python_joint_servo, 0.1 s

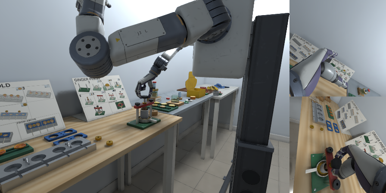R joints 103 50 -133 128 -144 36 -114, 436 -133 173, -1 0 -100, 76 65 -1, 37, tips 16 20 124, 24 72 125, 6 73 125, -10 40 63, -21 39 57. L joints 62 35 -13 117 63 -85 96, 552 138 605, 24 -91 -34, -95 -29 9, 96, tips 15 12 123, 21 -106 124, 4 -106 125, -13 -107 122, -28 -104 102. Torso joints 838. Base. Camera 2 779 368, 42 -89 -19, -90 -43 1
right.servo_j([1.798, 0.870, -2.318, 2.234, -2.510, 0.623, -1.982])
right.gripper.move(0.037)
right.move_thumb(0.016, 0.020, 0.124)
right.move_index(0.024, 0.072, 0.125)
right.move_middle(0.006, 0.073, 0.125)
right.move_ring(-0.010, 0.040, 0.063)
right.move_little(-0.021, 0.039, 0.057)
left.servo_j([1.083, 0.616, -0.232, 2.044, 1.103, -1.482, 1.682])
left.gripper.move(0.096)
left.move_thumb(0.015, 0.012, 0.123)
left.move_index(0.021, -0.106, 0.124)
left.move_middle(0.004, -0.106, 0.125)
left.move_ring(-0.013, -0.107, 0.122)
left.move_little(-0.028, -0.104, 0.102)
torso.move(0.838)
base.move(0.000, 0.000, 0.000)

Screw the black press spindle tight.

right.servo_j([1.600, 0.831, -2.092, 2.307, -2.601, 1.120, -1.531])
right.gripper.move(0.022)
right.move_thumb(0.017, 0.047, 0.117)
right.move_index(0.022, 0.061, 0.122)
right.move_middle(0.006, 0.061, 0.121)
right.move_ring(-0.010, 0.040, 0.061)
right.move_little(-0.020, 0.040, 0.055)
left.servo_j([1.090, 0.615, -0.234, 2.038, 1.105, -1.484, 1.680])
torso.move(0.835)
